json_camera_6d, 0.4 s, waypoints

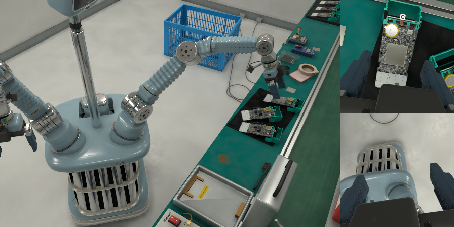R -473 107 926, -2 72 69, -98 13 -16, 94. L 475 -99 1314, 41 81 42, -51 59 -63, 76. Camera 894, 1 -72 -69
{"right": {"position": [-0.473, 0.107, 0.926], "rotation": [0.210, 0.679, -0.703, -0.978, 0.134, -0.162], "gripper": 0.094}, "left": {"position": [0.475, -0.099, 1.314], "rotation": [0.753, -0.042, -0.657, -0.513, 0.586, -0.627], "gripper": 0.076}}

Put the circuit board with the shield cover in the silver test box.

{"right": {"position": [-0.474, 0.107, 0.926], "rotation": [0.209, 0.679, -0.704, -0.978, 0.135, -0.161], "gripper": 0.094}, "left": {"position": [0.500, -0.065, 1.327], "rotation": [0.751, -0.046, -0.659, -0.513, 0.589, -0.625], "gripper": 0.076}}
